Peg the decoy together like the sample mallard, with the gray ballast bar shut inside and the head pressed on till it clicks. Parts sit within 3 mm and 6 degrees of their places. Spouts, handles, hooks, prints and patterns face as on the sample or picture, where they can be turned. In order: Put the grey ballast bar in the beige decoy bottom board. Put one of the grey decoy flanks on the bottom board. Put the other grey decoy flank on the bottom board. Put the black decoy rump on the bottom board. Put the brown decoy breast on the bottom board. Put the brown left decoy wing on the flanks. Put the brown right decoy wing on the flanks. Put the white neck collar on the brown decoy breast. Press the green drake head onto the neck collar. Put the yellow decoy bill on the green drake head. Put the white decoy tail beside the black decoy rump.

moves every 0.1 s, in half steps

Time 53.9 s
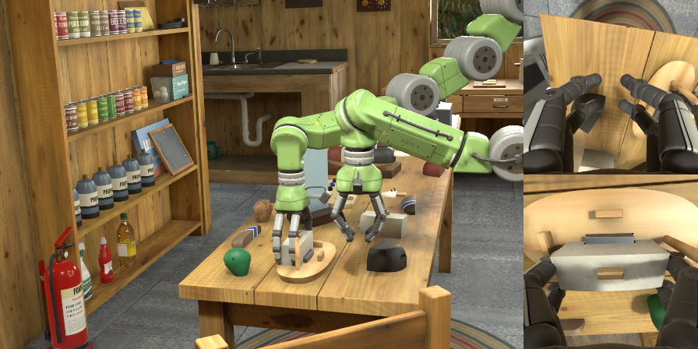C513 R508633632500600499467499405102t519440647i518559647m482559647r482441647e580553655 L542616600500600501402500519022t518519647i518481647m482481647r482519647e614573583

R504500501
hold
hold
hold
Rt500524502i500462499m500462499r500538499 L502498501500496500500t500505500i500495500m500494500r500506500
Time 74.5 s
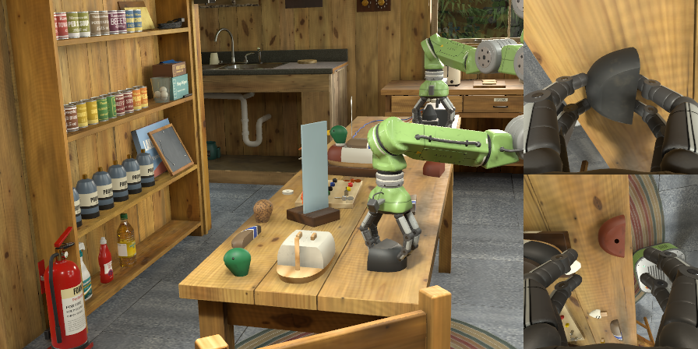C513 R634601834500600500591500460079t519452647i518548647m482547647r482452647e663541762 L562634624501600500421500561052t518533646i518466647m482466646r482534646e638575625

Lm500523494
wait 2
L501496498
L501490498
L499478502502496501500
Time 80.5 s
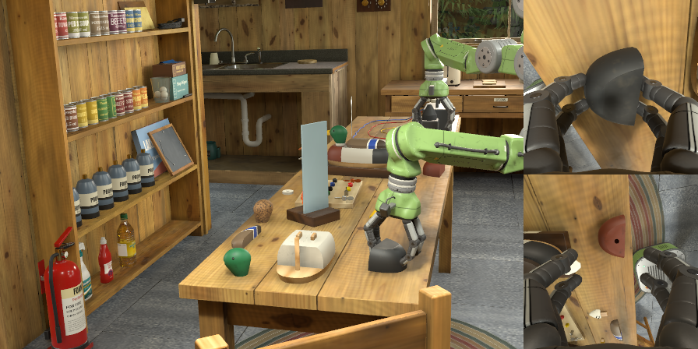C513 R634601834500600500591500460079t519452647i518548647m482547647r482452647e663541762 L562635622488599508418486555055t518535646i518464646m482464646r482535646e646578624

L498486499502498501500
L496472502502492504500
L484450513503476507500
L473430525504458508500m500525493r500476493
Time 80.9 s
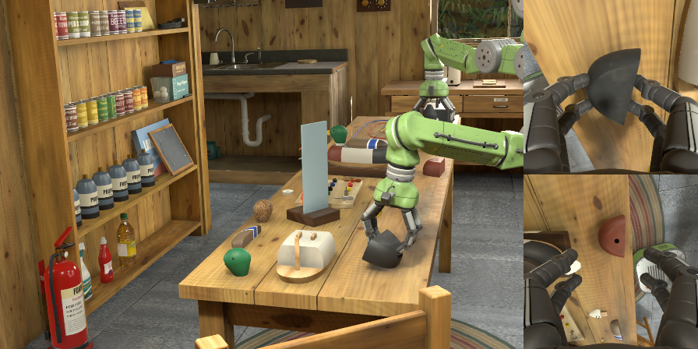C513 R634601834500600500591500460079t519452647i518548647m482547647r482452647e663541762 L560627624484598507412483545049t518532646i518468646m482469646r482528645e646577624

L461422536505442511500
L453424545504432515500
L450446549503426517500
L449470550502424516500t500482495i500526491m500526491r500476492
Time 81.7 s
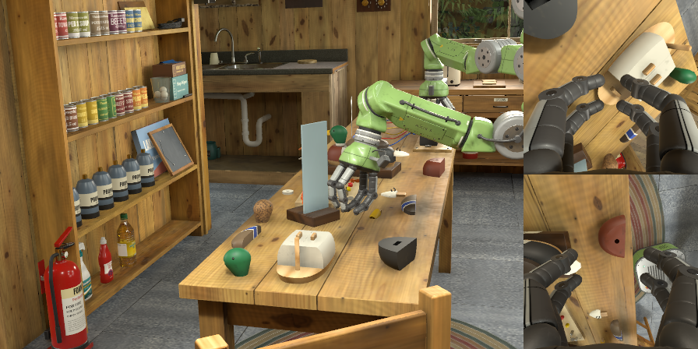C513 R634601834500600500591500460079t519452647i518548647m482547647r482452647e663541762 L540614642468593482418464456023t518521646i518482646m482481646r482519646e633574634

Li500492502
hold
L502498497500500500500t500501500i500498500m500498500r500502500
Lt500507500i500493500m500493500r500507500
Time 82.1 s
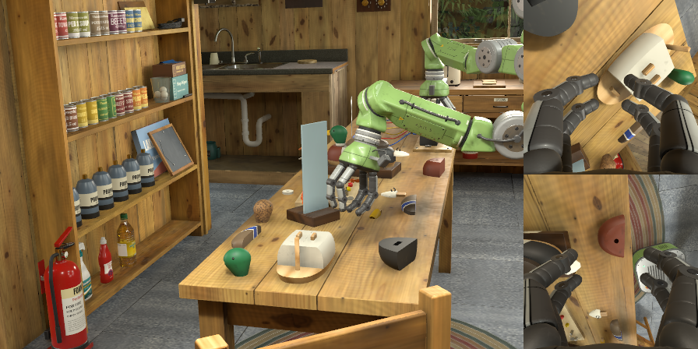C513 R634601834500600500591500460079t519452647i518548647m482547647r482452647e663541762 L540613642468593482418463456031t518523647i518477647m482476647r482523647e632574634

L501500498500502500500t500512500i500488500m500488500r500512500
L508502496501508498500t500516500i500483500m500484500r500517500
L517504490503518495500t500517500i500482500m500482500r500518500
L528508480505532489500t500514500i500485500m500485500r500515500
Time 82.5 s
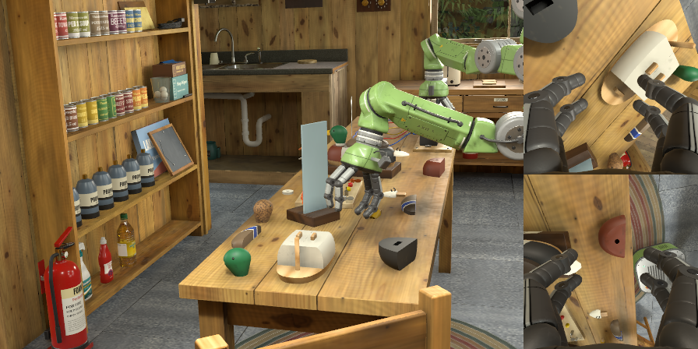C513 R634601834500600500591500460079t519452647i518548647m482547647r482452647e663541762 L542614641469594486413466463068t518542647i518459647m482459647r482541647e634574633

L537510474506546484500
L543514469505556482500
L545514470503560481500
L546514471502560479500
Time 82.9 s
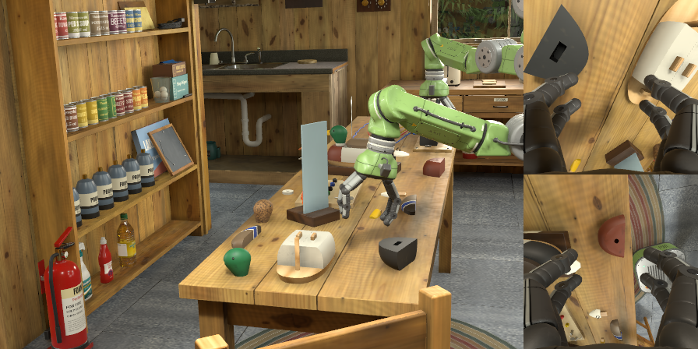C513 R634601834500600500591500460079t519452647i518548647m482547647r482452647e663541762 L551617636479598499402479500080t518548647i518452647m482452647r482548647e638575629

L546516471499560480500
L546516471496560481500
L545516472495560479500
L538514475494552484500
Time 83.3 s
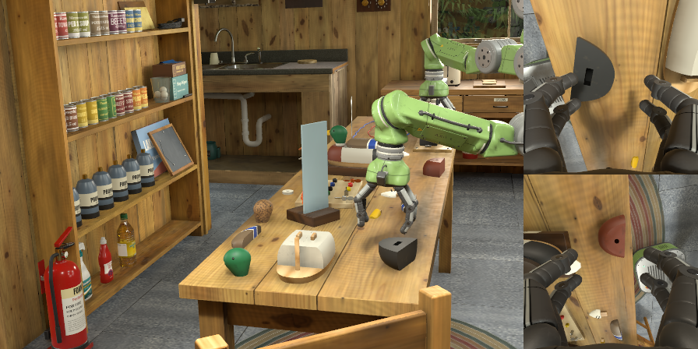C513 R634601834500600500591500460079t519452647i518548647m482547647r482452647e663541762 L560620631493600503408492538080t518548647i518452647m482452647r482548647e640573627

L533512479495544487500
L522506486494530491500
L513502492496516495500
hold
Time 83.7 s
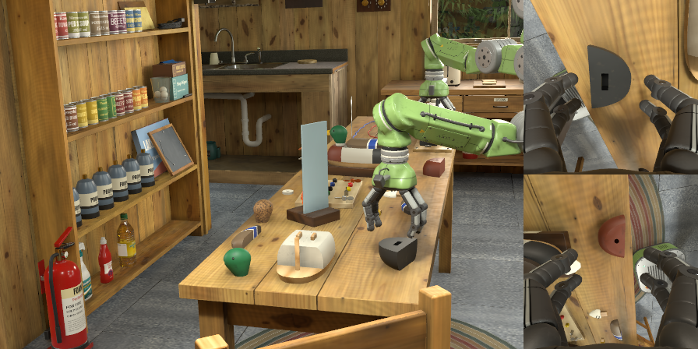C513 R634601834500600500591500460079t519452647i518548647m482547647r482452647e663541762 L565622628500600500419500558080t518548647i518452647m482452647r482548647e641572626

L504500498
hold
hold
L501504498
L502510497
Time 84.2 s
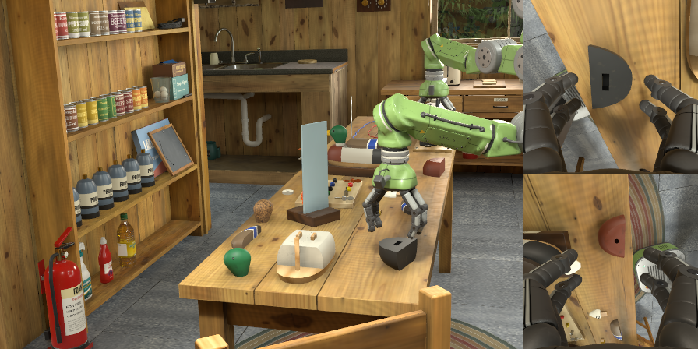C513 R634601834500600500591500460079t519452647i518548647m482547647r482452647e663541762 L565623628500600500419500558080t518548647i518452647m482452647r482548647e641572626

L502524497
L502536497
L501540498
L501538498
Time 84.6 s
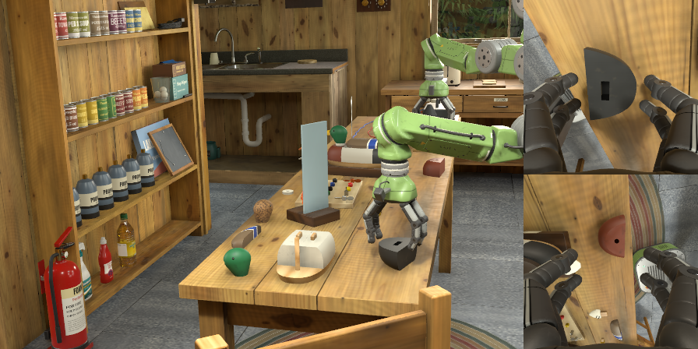C513 R634601834500600500591500460079t519452647i518548647m482547647r482452647e663541762 L565629627500600500419500558080t518548647i518452647m482452647r482548647e642574626

L501526498
L501512498
hold
hold
Lt500497500i500503500m500503500r500498500
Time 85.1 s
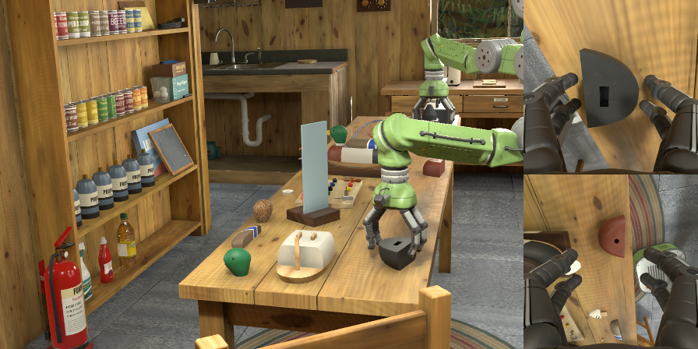C513 R634601834500600500591500460079t519452647i518548647m482547647r482452647e663541762 L565633628500600500419500558080t518548647i518452647m482452647r482548647e642575626

Lt500492500i500508500m500508500r500492500
Lt500488500i500512500m500512500r500488500
Lt500490500i500512500m500512500r500488500
Lt500489500i500512500m500512500r500488500
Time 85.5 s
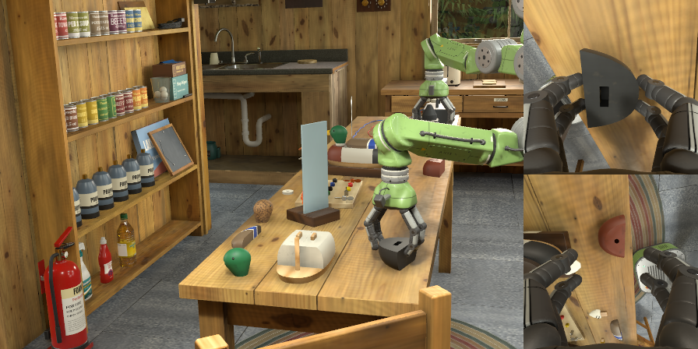C513 R634601834500600500591500460079t519452647i518548647m482547647r482452647e663541762 L565633628500600500419500558062t518539647i518461647m482461647r482539647e642575626

Lt500496499i500506499m500506499r500495499
Lt500487497i500520496m500519496r500481496
Lt500477493i500533490m500533490r500468490
Lt500474492i500537488m500537488r500463488
Lr500464488
Li500537488
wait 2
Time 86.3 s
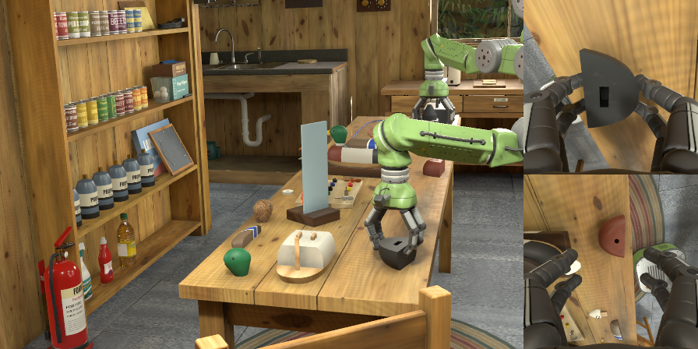C513 R634601834500600500591500460079t519452647i518548647m482547647r482452647e663541762 L565633628500600500419500558055t519535646i518464646m482464646r482535646e642575626

L502494497
L501488498
L502480501502498501500
L501476506504492505500
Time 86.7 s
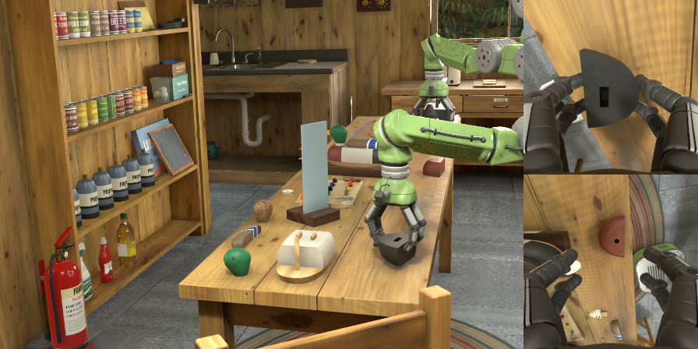C513 R634601834500600500591500460079t519452647i518548647m482547647r482452647e663541762 L565630628499600501418499557055t519535646i518464646m482464646r482535646e642575626

L497482515508482513500
L495492528513472521500
L494498537514464529500
L494498542514460533500
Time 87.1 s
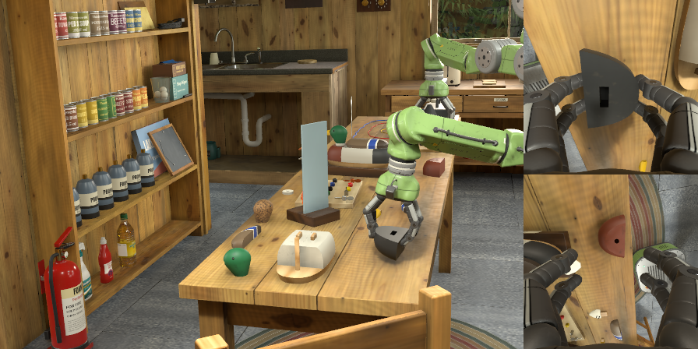C513 R634601834500600500591500460079t519452647i518548647m482547647r482452647e663541762 L563628635482598507409481537055t519535646i518464646m482464646r482535646e649577626

L493498543513458535500
L493498543510458536500
L493500543507458536500
L491500545506458538500
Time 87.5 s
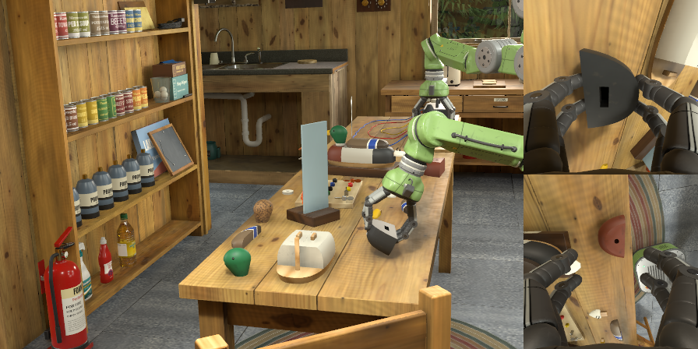C513 R634601834500600500591500460079t519452647i518548647m482547647r482452647e663541762 L560628644456590503411456507055t519535646i518464646m482464646r482535646e662581626

L491500545502458540500
L493500546499458538500
L492500548496458538500
L489502548494458537500
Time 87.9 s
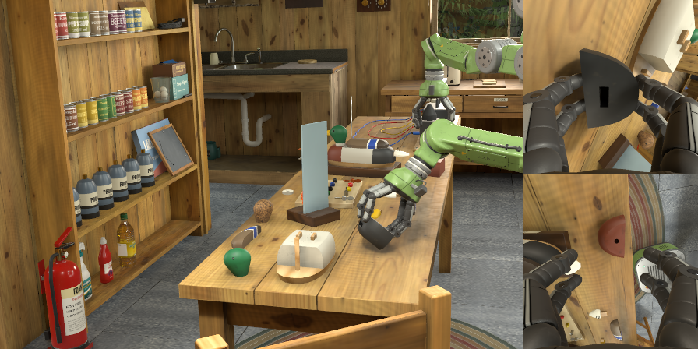C513 R634601834500600500591500460079t519452647i518548647m482547647r482452647e663541762 L558628654435574484428433484055t519535646i518464646m482464646r482535646e666582624

L489504548491458535500
L490506547489460534500
L492510538488466528500
L494514527491476520500
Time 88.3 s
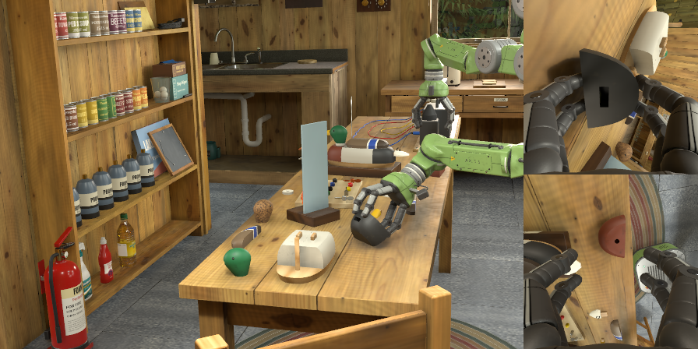C513 R634601834500600500591500460079t519452647i518548647m482547647r482452647e663541762 L555630662428556460450417474055t519535646i518464646m482464646r482535646e656583632

L497512515495486511500
L501508503499494504500
hold
L502500497
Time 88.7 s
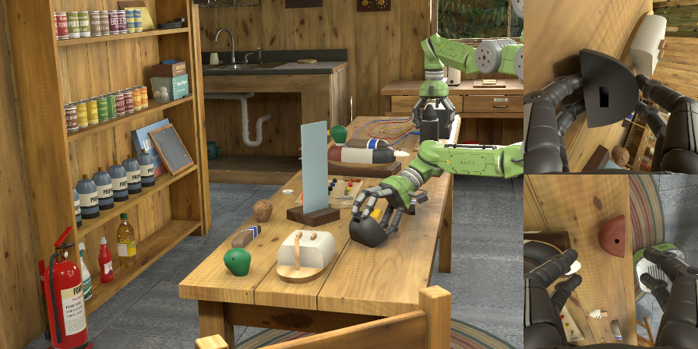C513 R634601834500600500591500460079t519452647i518548647m482547647r482452647e663541762 L555631664427553456455415472055t519535646i518464646m482464646r482535646e653583636

hold
hold
Lt500482496i500529492m500528492r500473493
L501496498t500494499i500510499m500510499r500491499
L504494501t500501500i500499500m500499500r500501500
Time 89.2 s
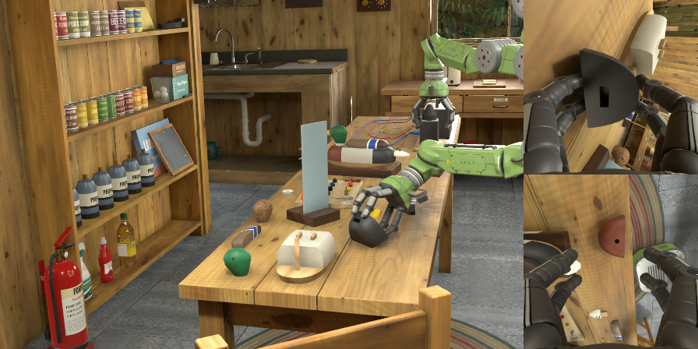C513 R634601834500600500591500460079t519452647i518548647m482547647r482452647e663541762 L555631664428553456454415473057t519536646i518463647m482463647r482536647e653583636

L509492501t500501500i500499500m500499500r500501500
L511492502t500501500i500499500m500499500r500501500
L511494505t500502500i500499500m500499500r500502500
L514496507t500506500i500495500m500495500r500506500
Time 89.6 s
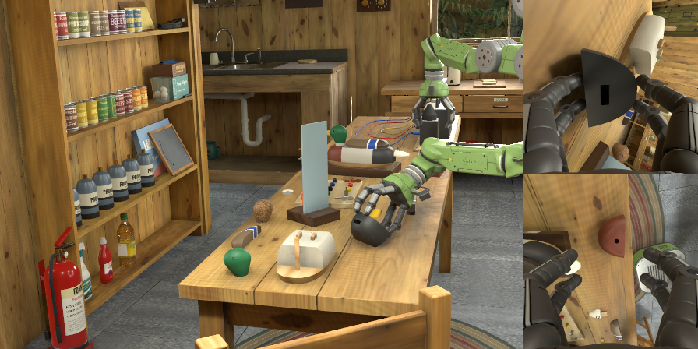C513 R634601834500600500591500460079t519452647i518548647m482547647r482452647e663541762 L557630665427553456454415473062t519538646i518461647m482461647r482538647e654583636

L516498506t500510500i500491500m500491500r500510500
L516500506t500508500i500493500m500493500r500508500
L514500504t500504500
L511498502501498498500r500501500
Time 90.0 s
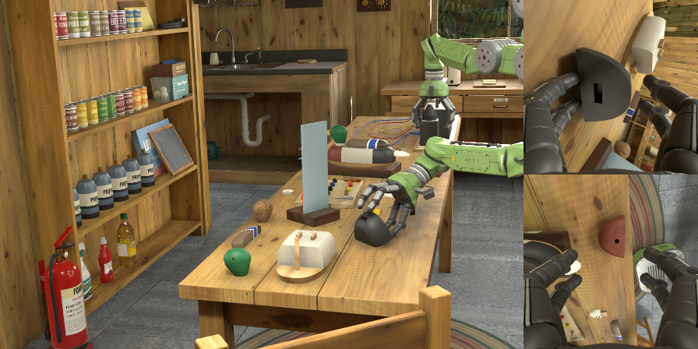C513 R634601834500600500591500460079t519452647i518548647m482547647r482452647e663541762 L560630666428553456454415472077t519547646i518453647m482453647r482546647e654583636

L504496501503500495500
L499494497507500486500
L496492495514500476500
L493486493520500470500
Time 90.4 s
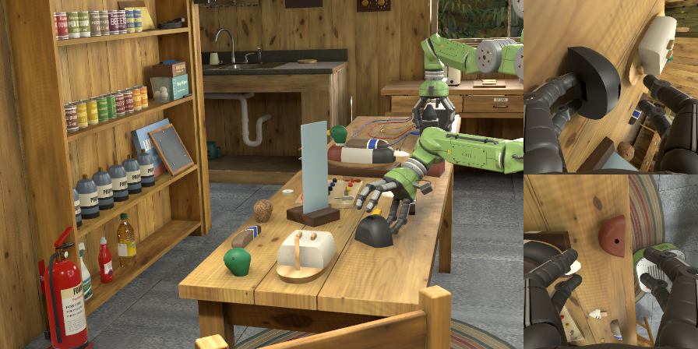C513 R634601834500600500591500460079t519452647i518548647m482547647r482452647e663541762 L559629666435565461444424466078t519547646i518453647m482453647r482546647e654582636

L493486493523500465500
L493486493523498462500
L491484492523500462500
L490484493523500462500
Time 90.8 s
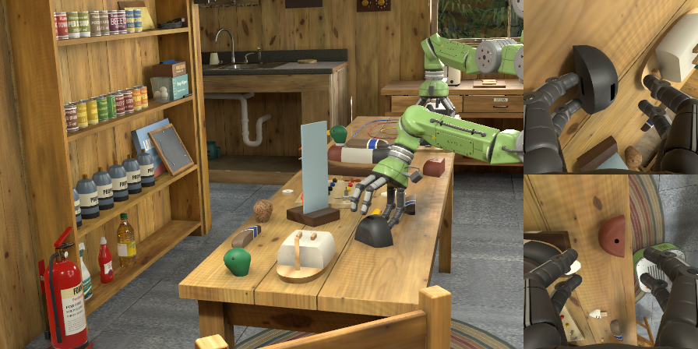C513 R634601834500600500591500460079t519452647i518548647m482547647r482452647e663541762 L558627665456586473427448456078t519547646i518453647m482453647r482546647e649580637

L491486492523500462500
L491486492523500462500
L491488492523500462500t500497500i500503500m500503500r500497500
L491486492522500464500t500495500i500505500m500505500r500495500
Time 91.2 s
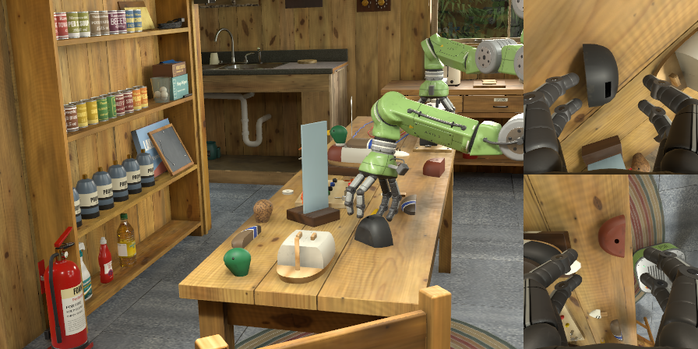C513 R634601834500600500591500460079t519452647i518548647m482547647r482452647e663541762 L557625665481598489417478449075t519545646i518454647m482454647r482545647e639576638

L491488492521500466500t500495500r500495500
L493490493518498473500t500496500i500505500m500505500r500496500
L496492495512498482500t500489499i500516498m500516498r500484498
L501496496507500490500t500498500i500502500m500502500r500498500
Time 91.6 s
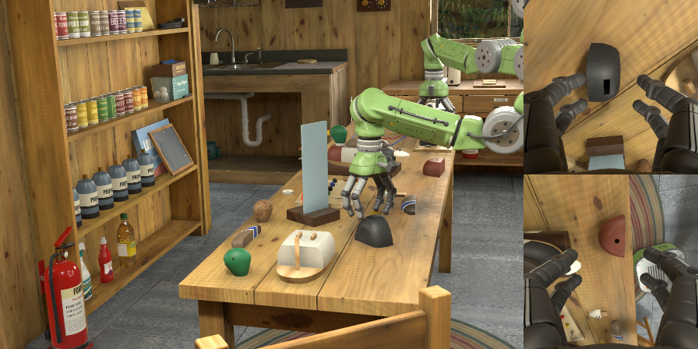C513 R634601834500600500591500460079t519452647i518548647m482547647r482452647e663541762 L556623664499600500415499448055t519536646i518465646m482465646r482535646e629572638

Lt500501500
hold
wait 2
Lr500501500
hold
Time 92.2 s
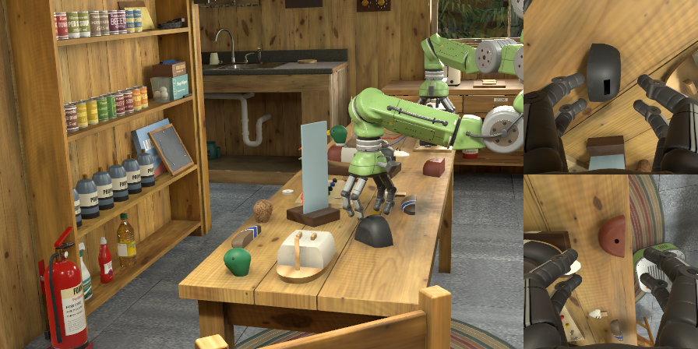C513 R634601834500600500591500460079t519452647i518548647m482547647r482452647e663541762 L556623664499600500415500448063t519540646i518460647m482460647r482539647e628571638

L503498499
L506498502
L509500504
L509502504499500497500
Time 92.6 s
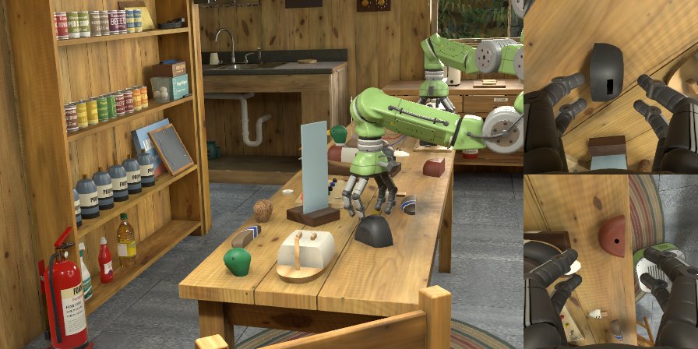C513 R634601834500600500591500460079t519452647i518548647m482547647r482452647e663541762 L557623665499600500415500448063t519540646i518460647m482460647r482540647e629572638

L508510503
L504522501
L503538499
L501546498
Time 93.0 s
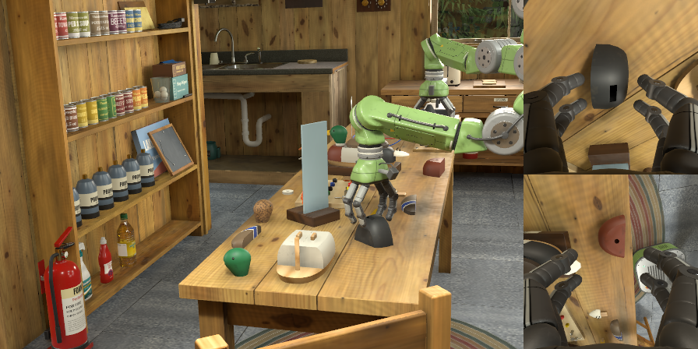C513 R634601834500600500591500460079t519452647i518548647m482547647r482452647e663541762 L557628666501600500415501448063t519540646i518460647m482460647r482540647e629573639

L502542497
L502530497
L501516498
hold
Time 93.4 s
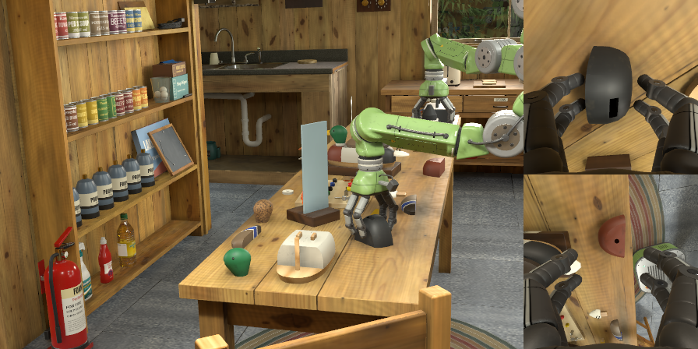C513 R634601834500600500591500460079t519452647i518548647m482547647r482452647e663541762 L557635666501600500415501448064t519540646i518460647m482460647r482540647e629574638

hold
Lt500497500i500503500m500503500r500497500
Lt500492500i500508500m500508500r500492500
Lt500488500i500512500m500512500r500488500
Lt500488500i500512500m500512500r500488500
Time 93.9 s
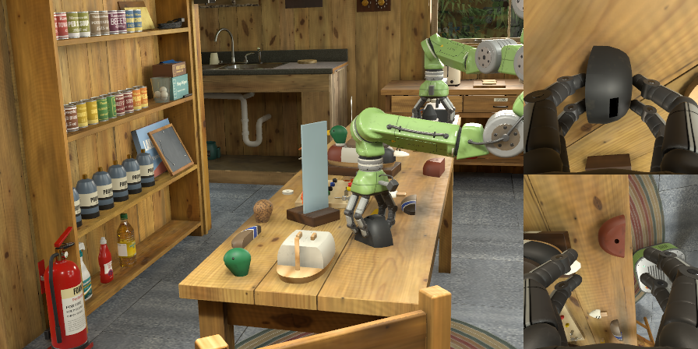C513 R634601834500600500591500460079t519452647i518548647m482547647r482452647e663541762 L557635666501600500415501448050t519533646i518466647m482466647r482533647e629574638

Lt500499500i500502500m500502500r500498500
Lt500494498i500511497m500511497r500490497
Lt500484495i500525492m500525492r500476492
Lt500474491i500536485m500536485r500464485
hold
Lt500476491i500534486m500534486r500466486
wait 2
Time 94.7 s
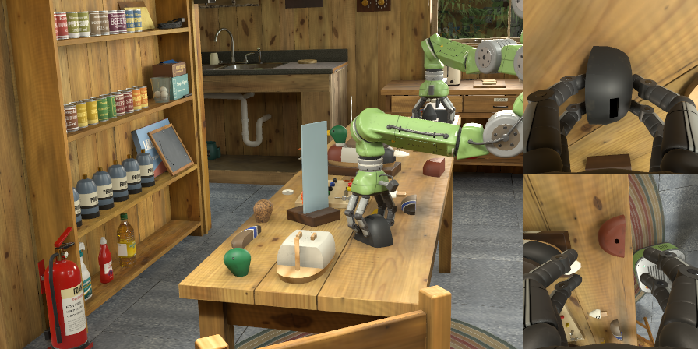C513 R634601834500600500591500460079t519452647i518548647m482547647r482452647e663541762 L557635666501600500415501448041t519529646i518471646m482471646r482529646e629574638

L502494497
L502488497
L499484497498500506500
L499482497495500511500
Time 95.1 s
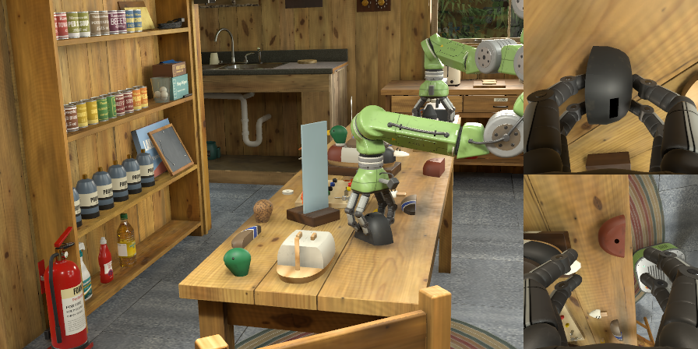C513 R634601834500600500591500460079t519452647i518548647m482547647r482452647e663541762 L557633665499600499415499448041t519528646i518471646m482471646r482529646e630574638

L498486496488500518500
L496492495482500527500
L493496496480500533500
L494498494479500534500
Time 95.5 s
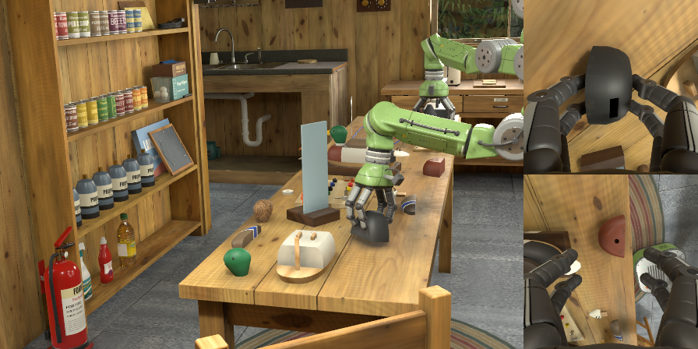C513 R634601834500600500591500460079t519452647i518548647m482547647r482452647e663541762 L556631665482598488417478449041t519528646i518471646m482471646r482529646e637576638

L493498493478500536500
L493498493478500536500
L493498493479500534500
L494500491479500534500
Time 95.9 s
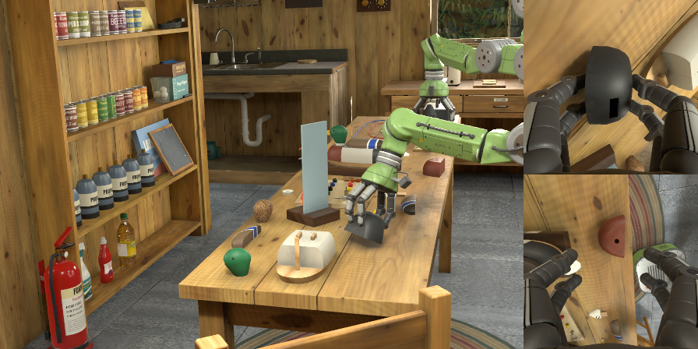C513 R634601834500600500591500460079t519452647i518548647m482547647r482452647e663541762 L553631663461588475424453454041t519528646i518471646m482471646r482529646e644579638

L493500493478500536500
L494502494478502536500
L494506494482502531500
L494512494485500526500
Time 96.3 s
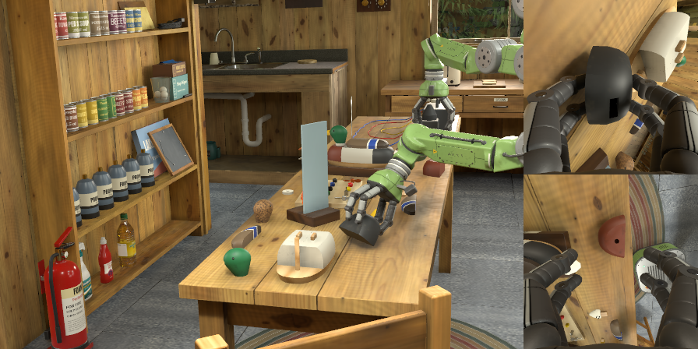C513 R634601834500600500591500460079t519452647i518548647m482547647r482452647e663541762 L551631662440571463439430464041t519528646i518471646m482471646r482529646e649582637

L496514495490500518500
L499512497494500508500
hold
L501500498t500482494i500526491m500526491r500474491
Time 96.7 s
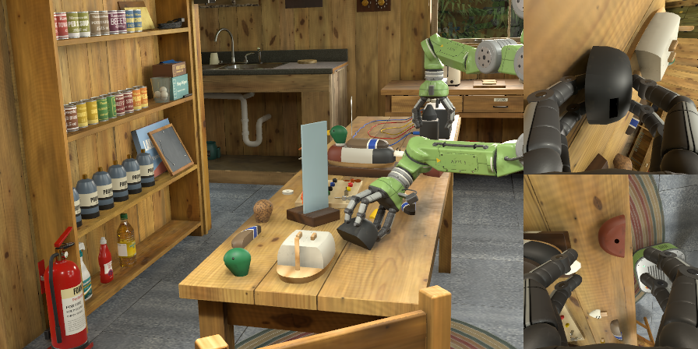C513 R634601834500600500591500460079t519452647i518548647m482547647r482452647e663541762 L550633661433562458447421468041t519528646i518471646m482471646r482529646e650582637

Lt500494498i500509498m500509498r500491498
Lt500501500i500499500m500499500r500501500
Lt500501500i500499500m500499500r500501500
Lt500502500i500499500m500499500r500502500
Lt500502500i500499500m500499500r500502500
Lt500506500i500495500m500495500r500506500
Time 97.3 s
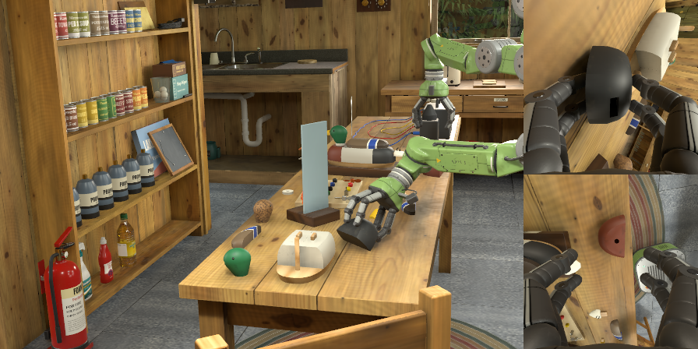C513 R634601834500600500591500460079t519452647i518548647m482547647r482452647e663541762 L550633661433562458447421468047t519532646i518468646m482468646r482531646e650582637

Lt500508500i500491500m500491500r500508500
Li500493500m500493500
hold
Lm500498500
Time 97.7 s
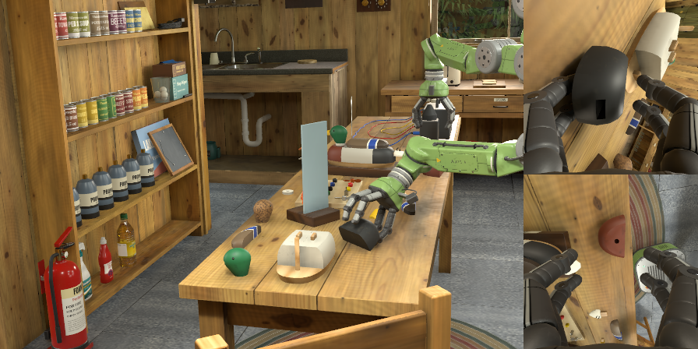C513 R634601834500600500591500460079t519452647i518548647m482547647r482452647e663541762 L550633661433562459447421468062t519540646i518461646m482461646r482539646e650582637

Lt500501501r500501501
Li500498501
L504496498m500498500
L506492499m500497501
L509492504i500498500
L516492508i500500499m500500501
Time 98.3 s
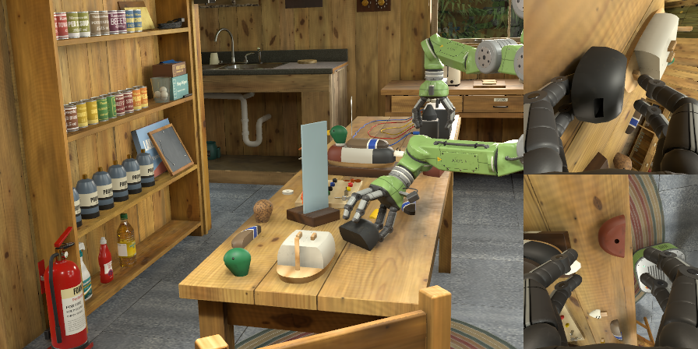C513 R634601834500600500591500460079t519452647i518548647m482547647r482452647e663541762 L551632661433562459447421468065t519540647i518459647m482459647r482540647e650582637

L524494511m500501500
L525496512
L527500513i500501500
L527500513
